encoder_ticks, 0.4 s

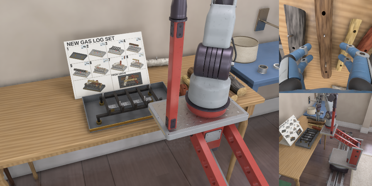R joints 39 25 140 -1 15 -137, 549 -220 101, 0 0 -100, -15 99 0, 75, tips 19 -45 147, 18 46 147, -18 45 147, -18 -46 147. Torso joints 417. Base. Camera -413 509 750, 79 -26 -56, -32 -95 -2
2491,2330,3646,2040,2217,493,75,19,-45,147,18,46,147,-18,45,147,-18,-46,147,417,0,0,2048

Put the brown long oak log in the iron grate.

2467,2441,3619,2031,2132,521,70,19,-43,147,18,43,147,-18,43,146,-18,-43,147,417,0,0,2048
